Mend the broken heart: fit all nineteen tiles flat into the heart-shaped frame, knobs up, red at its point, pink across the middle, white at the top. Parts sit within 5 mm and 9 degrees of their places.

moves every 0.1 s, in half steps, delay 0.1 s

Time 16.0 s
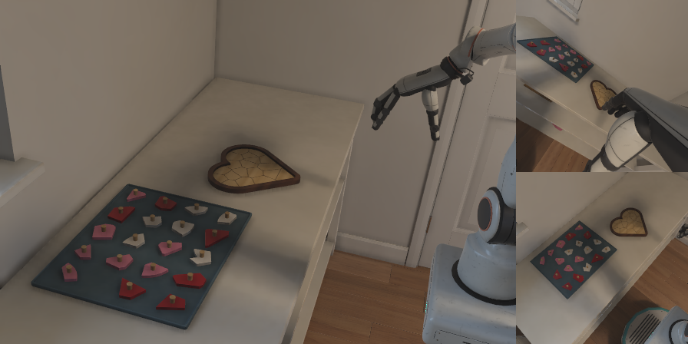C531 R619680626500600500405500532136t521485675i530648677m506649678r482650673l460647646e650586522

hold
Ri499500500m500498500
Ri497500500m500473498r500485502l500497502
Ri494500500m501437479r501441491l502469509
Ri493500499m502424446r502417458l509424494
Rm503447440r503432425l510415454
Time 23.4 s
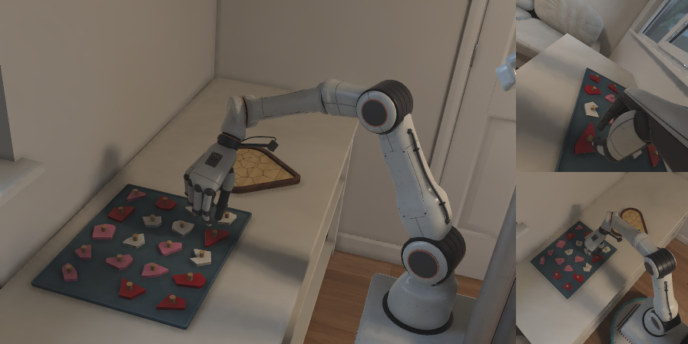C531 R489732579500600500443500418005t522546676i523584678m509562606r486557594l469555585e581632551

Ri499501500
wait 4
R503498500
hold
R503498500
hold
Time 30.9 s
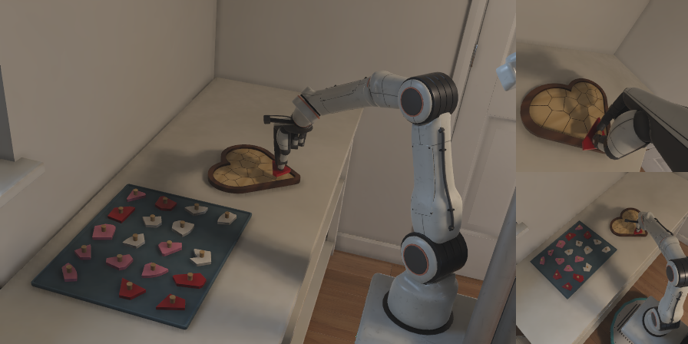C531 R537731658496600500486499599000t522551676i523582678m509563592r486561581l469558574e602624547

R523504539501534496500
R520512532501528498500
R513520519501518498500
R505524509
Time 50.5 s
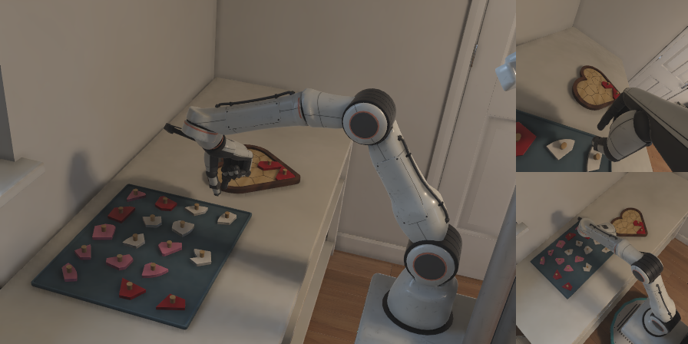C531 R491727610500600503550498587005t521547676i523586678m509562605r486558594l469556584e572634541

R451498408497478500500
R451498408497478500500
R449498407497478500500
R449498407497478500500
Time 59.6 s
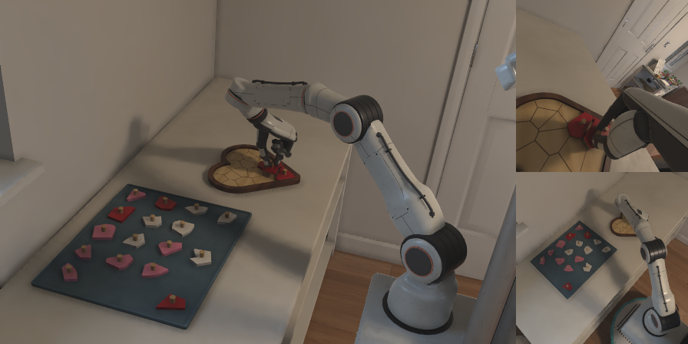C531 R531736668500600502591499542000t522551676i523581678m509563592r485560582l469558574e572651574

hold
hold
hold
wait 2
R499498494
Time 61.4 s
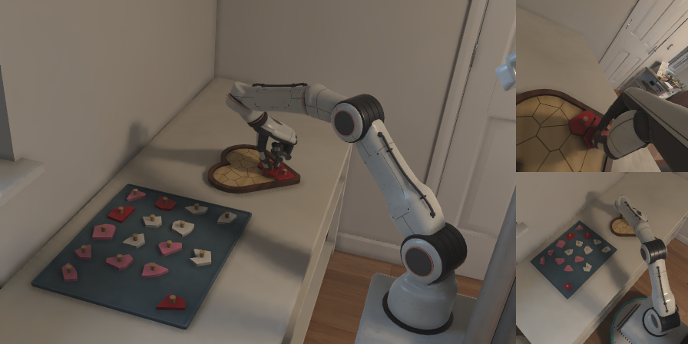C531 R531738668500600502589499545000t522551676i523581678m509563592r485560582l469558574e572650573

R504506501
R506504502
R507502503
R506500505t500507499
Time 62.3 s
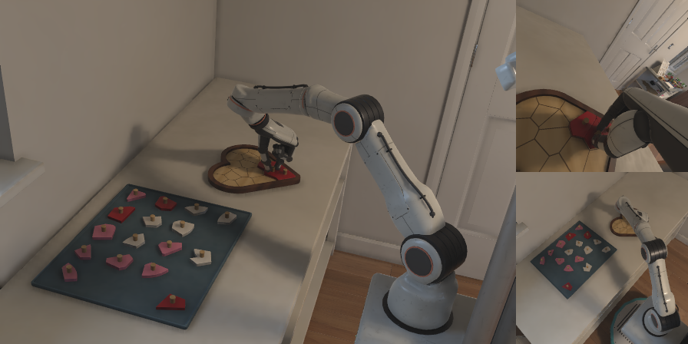C531 R533740669500600503589499545000t522551677i523581678m509563592r485560582l469558574e572651574

R500498497t500502499i500498499
R500496497t500499500i500501500
Rt500499500i500501500
R500494497t500498500i500502500
R501482498t500498500i499503500
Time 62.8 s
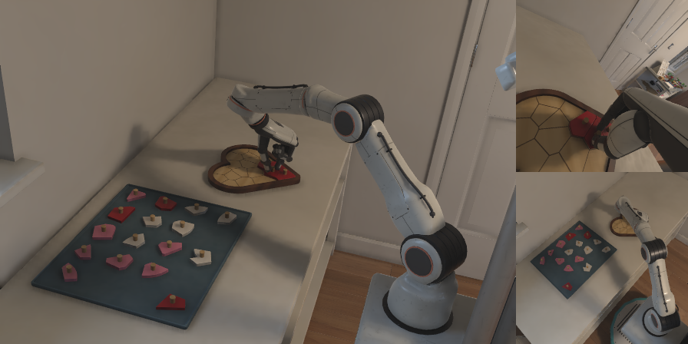C531 R532740669500600502589499545002t522549677i523582678m509563592r485560582l469558574e572651574

R501466496t500496500i499504500
R495446481500498500500t500498500m500500503r500499503l500499502
R484436459500496500500i500501500m500497506r501497505l501498505
R473452432500494500500t500501500m500496506r501496505
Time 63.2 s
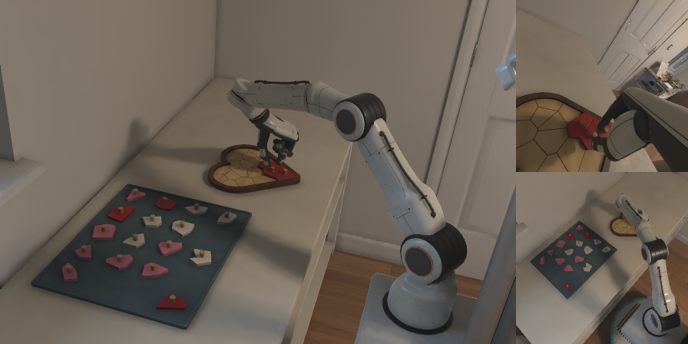C531 R532734668500600502589499546007t522546677i522586678m509563593r485560582l469558574e573648572

R468480410500494500500m500498506r500497505
R461494399498492499500m500500503r500500503l500500502
R461496396498492499500m500500503r500500503l500500502
R461498399498492499500m500501503r500500503l500500502
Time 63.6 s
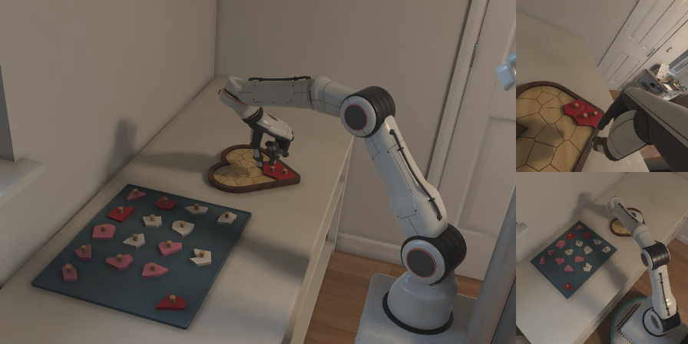C531 R525727650500600503586499550005t522546677i522586678m509559600r486556589l469556579e575640561

R461500399498492499500r500500503l501500502
R463500400497492500500m500501502l501500502
R463500400497492500500m500501502r500501502l501500502
R463498400497492500500l500500502
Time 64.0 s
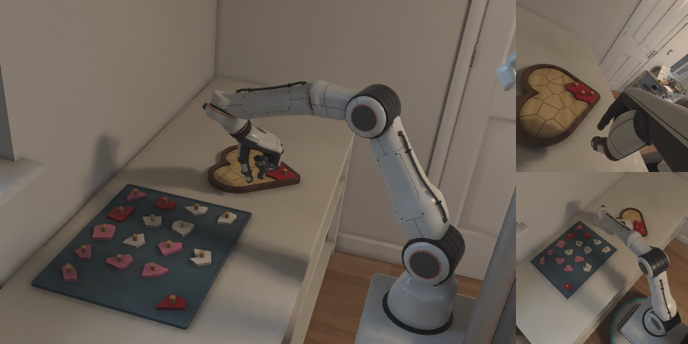C531 R516727628500600503583498556005t522547677i522586678m509560603r486556592l470556582e575635550

R461500399496492499500m499501502l500499502
R461500399496492499500
R463500400497492500500
R464498401497492500500
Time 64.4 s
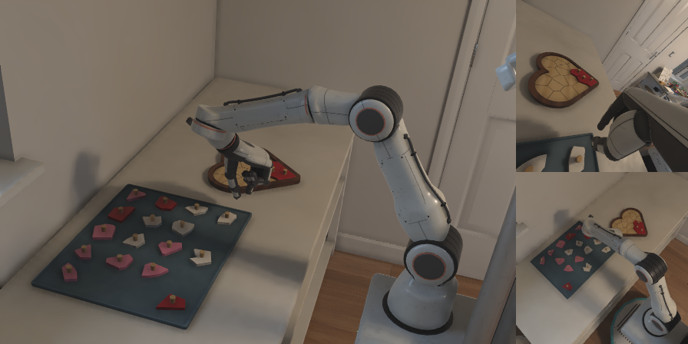C531 R507727605500600502579498561005t522547677i522586678m509561605r486557594l470555584e575633541

R463498400497492500500
R461500399497492500500
R461500402497492500500
R463498403497492500500
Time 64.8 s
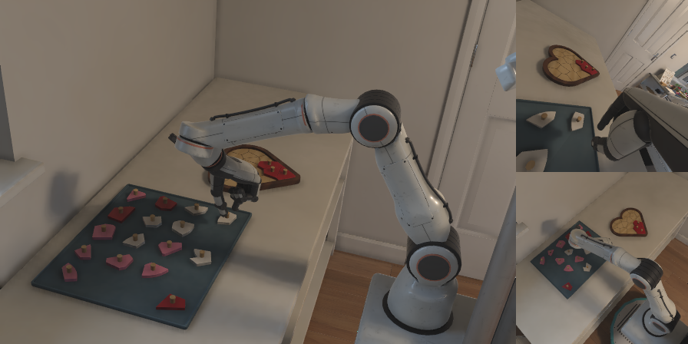C531 R499727583500600502575498566006t522547677i522586678m508561606r486557594l470555585e573632534

R463498400496492502500
R461500399496492502500
R461500402497492500500
R463498403497492500500
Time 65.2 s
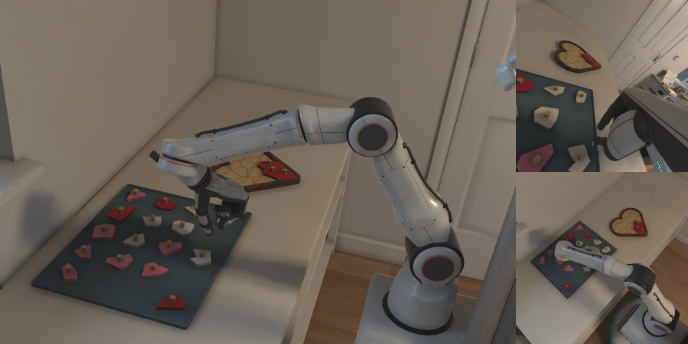C531 R490727561500600501571499570006t522547677i522586678m508561606r486557594l470555585e569634526

R461498402497492500500
R463498403499492502500
R463500403496490502500
R461500402496490502500
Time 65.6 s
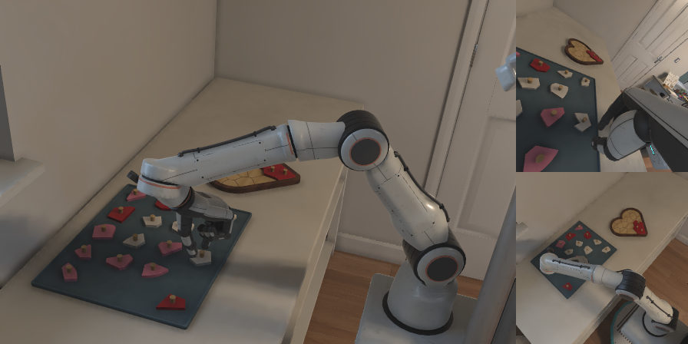C531 R482727539501600502567498574005t522547677i522586678m508561606r486557594l470555585e563638519

R462502404497492500500
R467506414499494502500
R475510433499494502500
R484516459
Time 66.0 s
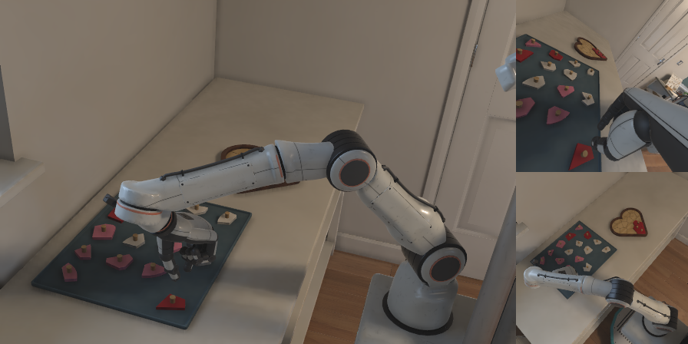C531 R474728518501600501563499578005t522547677i522586678m508561606r486557594l470555585e556646510

R493520484
R498512499
hold
hold
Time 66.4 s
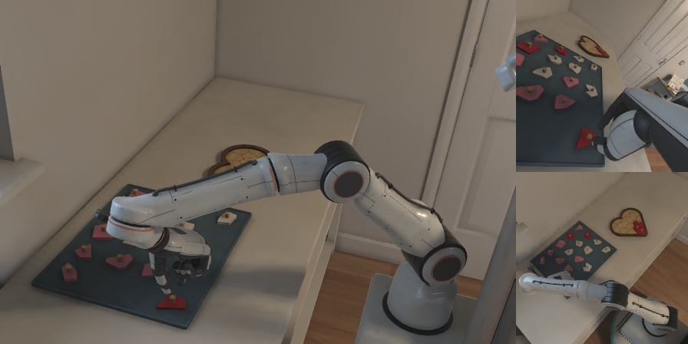C531 R471732512501600501561499579005t522547677i522586678m508561606r486557594l470555585e553649507

hold
hold
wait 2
R503498503
R503498505
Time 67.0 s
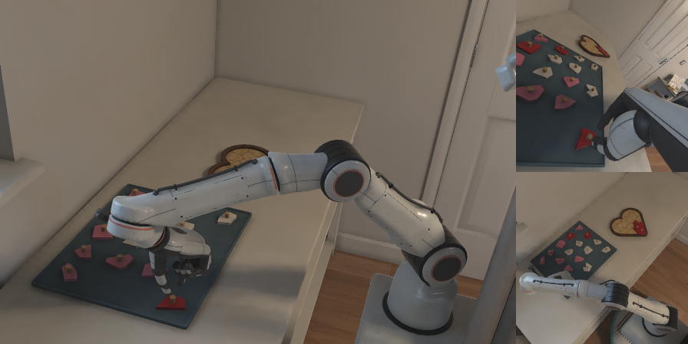C531 R471732512500600500561500579005t522547677i522586678m508561606r486557594l470555585e554649507

hold
hold
hold
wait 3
R497510500499498502500
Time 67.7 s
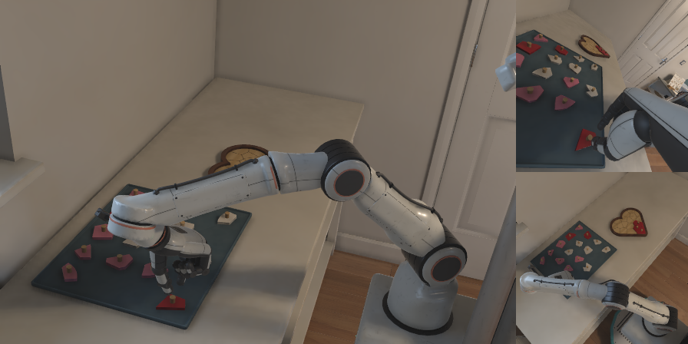C531 R471732513500600500561500579005t522547677i522586678m508561606r486557594l470555585e554649507

R493524499
R496532499
R500532500
R502528501
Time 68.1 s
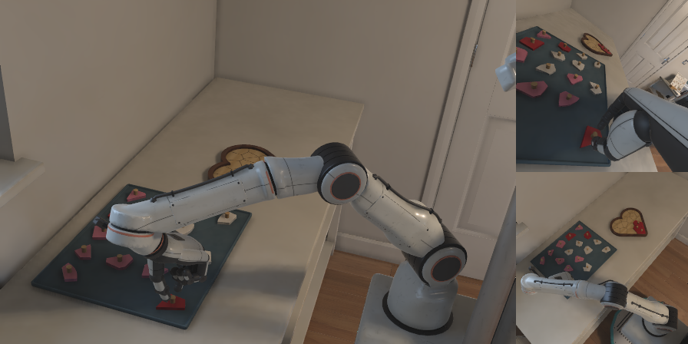C531 R470738512500600500561500580005t522547677i522586678m508561606r486557594l470555585e552651507

R502522501
R502512501
hold
Rt500504500i500497500
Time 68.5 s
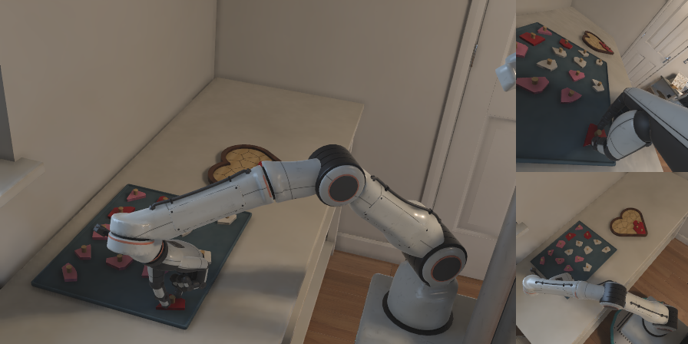C531 R470742513500600500561500580005t522547677i522585678m508561606r486557594l470555585e551652507

Rt499506500i500495500
Rt499506500i500495500
Rt500506500i501494500
Rt501504498i501496498m500500499
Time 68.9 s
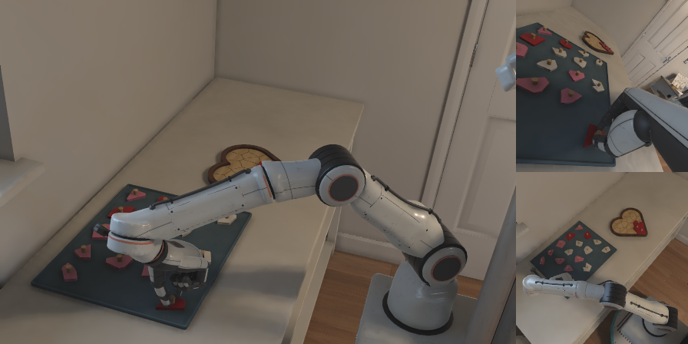C531 R470741513500600500561500580000t521551678i522583679m508561606r486557594l470555585e551652507

Rt501507497i501493497m500500496r500501497l501501497
R504500501m501499495r500500496l501501496
R504490501t500508498i501493498m501500495r500500496
R503478500m500500495r500500496l501501496
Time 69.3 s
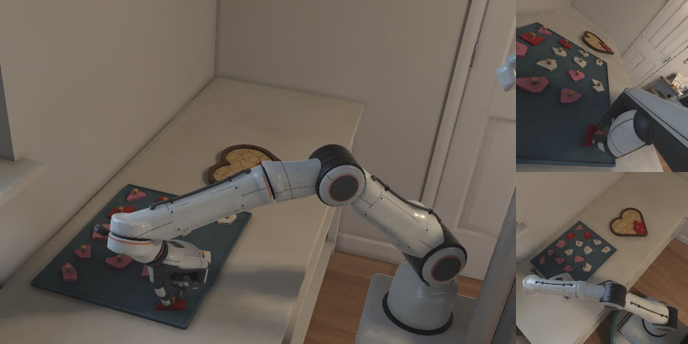C531 R470741513500600500561500580000t522551677i522582678m509561602r486557590l470556581e551652507

R502462501m500500495r500500496
R502452501m500500496r500500496l500501497
R502456501m500500496r499501496l500500497
R502466501m500500496l500501497
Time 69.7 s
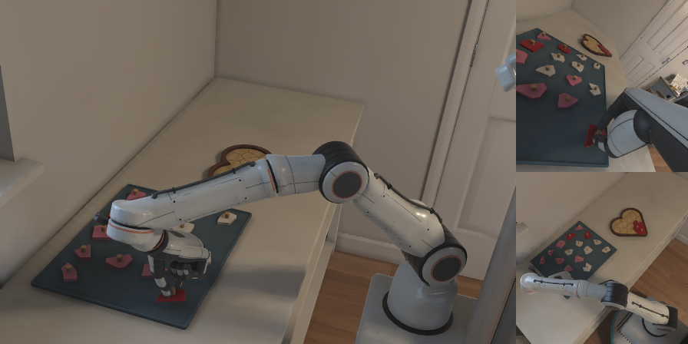C531 R470733512499600500561501580000t521552677i523582678m509562596r486557586l470557577e553650507

R502482501
Rt501508498m500501497r500502498l500501498
hold
hold
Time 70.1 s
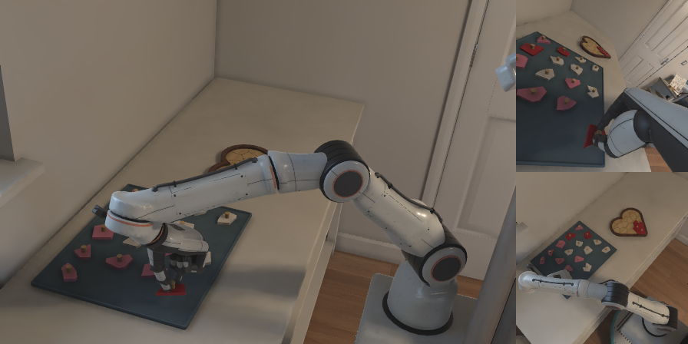C531 R470730512500600500561500580000t521552677i523582678m509563592r486559582l469559574e553649507

R509498515500494500500
R514498534500488500500
R521496560499480502500
R529496582499474502500
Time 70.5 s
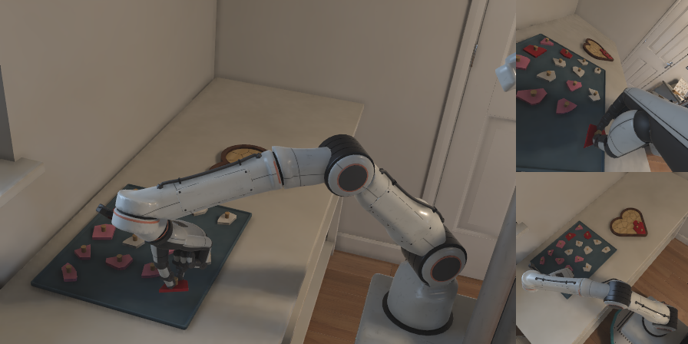C531 R471730516500600500557500582000t521552677i523582678m509563591r486559582l469559574e555647509

R536496599500470500500
R536498601500466500500
R536498604502466501500
R536496604502466501500
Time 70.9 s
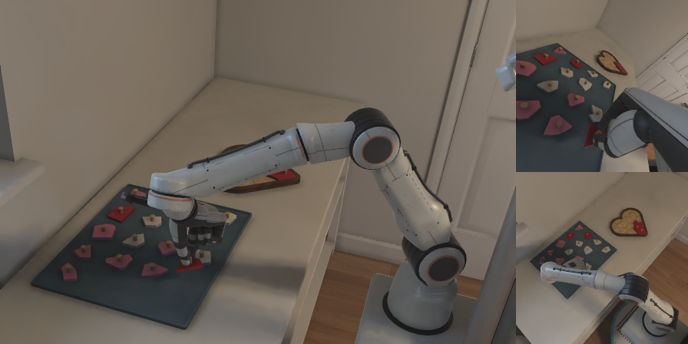C531 R478731539500600498533502594000t521552677i523582678m509563591r486559582l469559574e568635517

R536496604502466501500
R536496604502466501500
R535496606503466503500
R535496606503466503500
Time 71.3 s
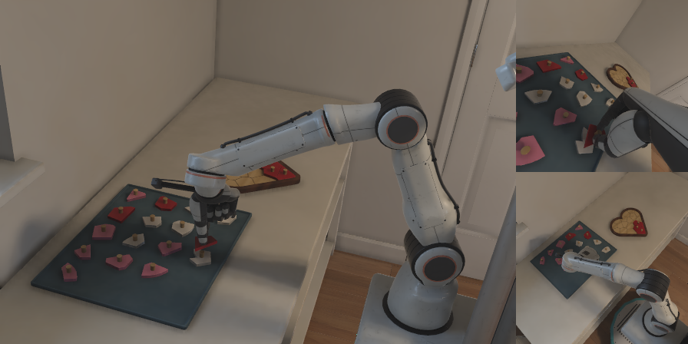C531 R485731561500600497507503600000t521552677i523582678m509563591r486559582l469559574e582627524

R536496604503468503500
R538496606503468503500
R537496607503466503500t502507498r499501499
R536496609503466503500
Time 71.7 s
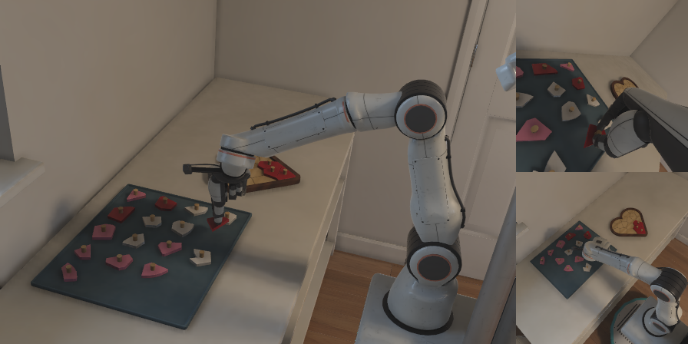C531 R493731584500600497482503598000t521552677i523582678m509563591r486559582l469559574e594623529

R535496606503466503500
R536496604503466503500
R535496603503468503500
R533496599502470501500
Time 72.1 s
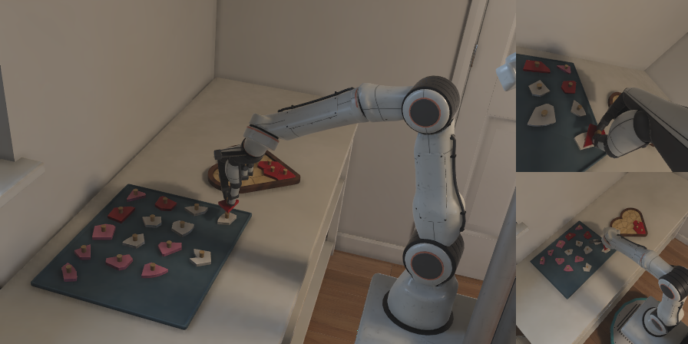C531 R500731607500600497456502590000t522552677i523582678m509563591r485560581l469559574e600622533

R531496589502472501500
R527496581503474503500
R525496577503476503500
R525496574503478503500
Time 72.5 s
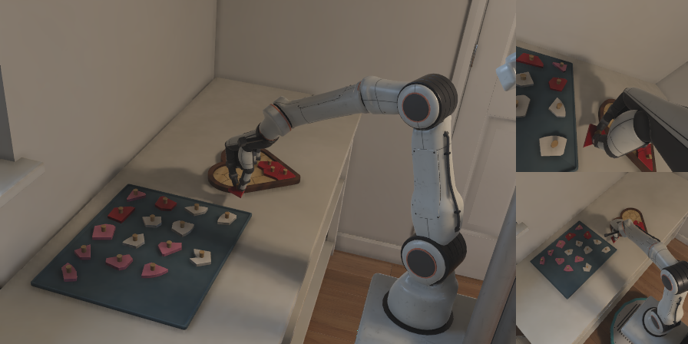C531 R506730626500600497438502579000t522552677i523582678m509563591r485560581l469559574e600623540

R526498573503478503500
R526498575502476501500
R527498578502474501500
R527498584502472501500
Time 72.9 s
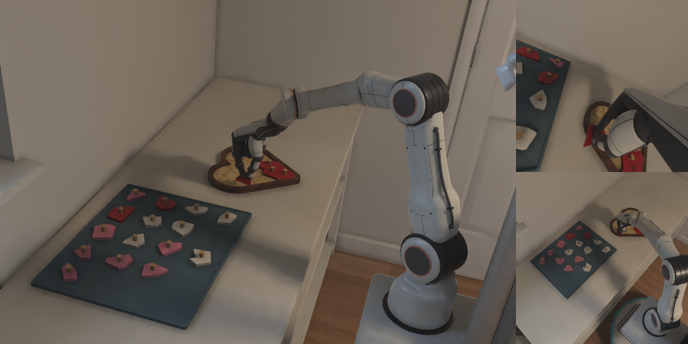C531 R511730642500600498425502566000t522552677i523582678m509563591r485560581l469559574e598625548

R531498592500470503500
R533498596500468503500
R536498601500466503500
R536500604502466501500
